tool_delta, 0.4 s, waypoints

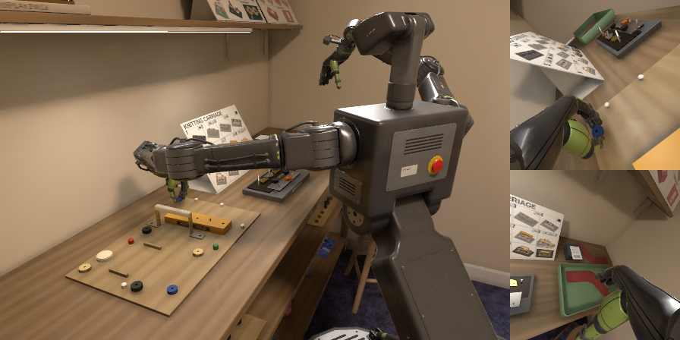R 300 189 1405, 0 100 0, -40 0 92, 96, tips 15 -12 123, 21 106 124, 4 106 125, -13 107 122, -28 104 102. L -280 536 1096, 0 100 0, -47 0 -88, 17, tips 16 -30 124, 24 -60 125, 6 -63 125, -10 -40 59, -21 -39 54. Base. Camera 574, -1 37 93, 100 1 0

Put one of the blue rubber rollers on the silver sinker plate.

R499499500500500500500t500500500 L576431486499500539485t501494498i500503499m500503499r499498498l500499499
